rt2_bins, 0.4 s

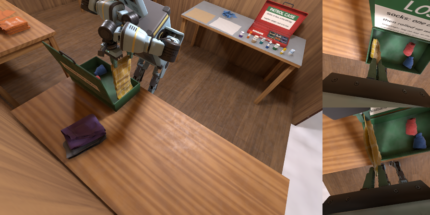R 355 135 332, 10 0 -99, 0 -100 0, 11. L 484 133 333, -2 1 -100, -1 -100 -1, 3. Base. Camera 959 709 941, -53 -25 -81, -56 82 11

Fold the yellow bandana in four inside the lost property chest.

0 128 108 121 128 128 128 242 128 109 120 128 128 128 249 128 128 128
